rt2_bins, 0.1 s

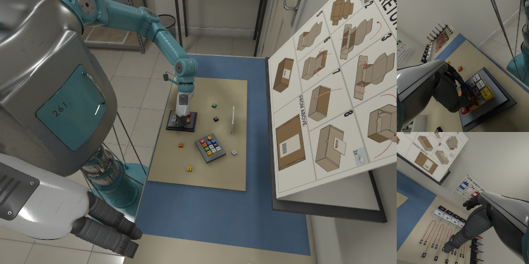R 472 -287 529, 0 0 -100, 100 0 0, 96, tips 15 -12 123, 21 106 124, 4 106 125. L 359 218 37, 0 0 -100, -25 97 0, 5, tips 18 -32 107, 18 -60 108, 7 -44 68. Base. Camera 628 -307 818, -20 52 -83, 95 32 -3

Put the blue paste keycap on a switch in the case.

0 128 128 128 128 128 128 0 128 128 128 128 128 128 128 128 128 128 128 128 128 128 128 239 128 129 128 128 127 128 128 128 128 128 128 128
